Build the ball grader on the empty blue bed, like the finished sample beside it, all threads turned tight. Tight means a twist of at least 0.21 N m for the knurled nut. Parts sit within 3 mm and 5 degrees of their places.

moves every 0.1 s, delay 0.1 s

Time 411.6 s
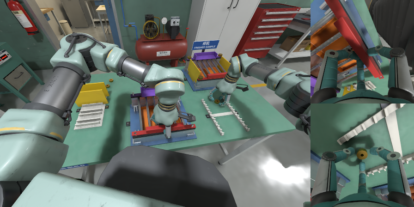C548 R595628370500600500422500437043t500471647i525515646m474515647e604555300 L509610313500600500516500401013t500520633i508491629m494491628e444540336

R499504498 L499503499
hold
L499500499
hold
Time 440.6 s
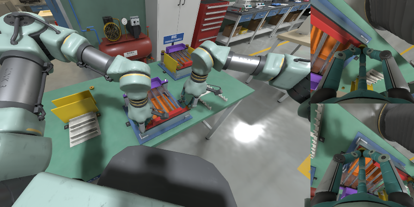C548 R541605343500600501406500467007t500488647i510505646m490505646e600545304 L486605313500600500491500400006t500511646i508493646m489496646e422526330

R500507498499580500500 L500505499500580500500
R500507498500575500500 L500505499500575500500
R500507498500555501500i498502501 L500505499499554500500
Ri499502501 L500505499499531500500
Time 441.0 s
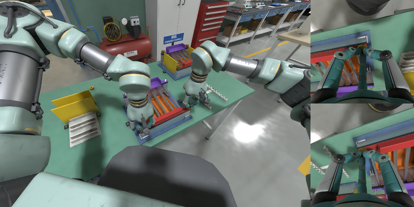C548 R541605343501600501412500547006t500489646i509505646m490505646e599550304 L486605313500600501421500439006t500511646i508493646m489496646e423522329

hold
R500507499499504500500
hold
Rm499502501
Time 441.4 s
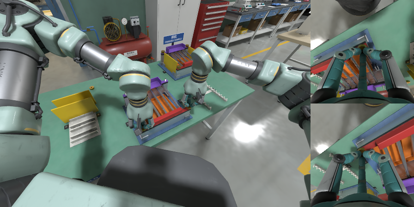C548 R541605343500600500417500555006t500489647i509505646m490505646e599551304 L486605313500600500415500448006t500511646i508493646m489496646e423521329

Ri500502501
R500501499499488500500 L500499499500487500500i501501500
R500490499499464500500i501503501 L501489499500464500500t500502501i503501501m500498501
R501487499500442500500m500502501 L501487499500441500500t500503501i504500501m498497501
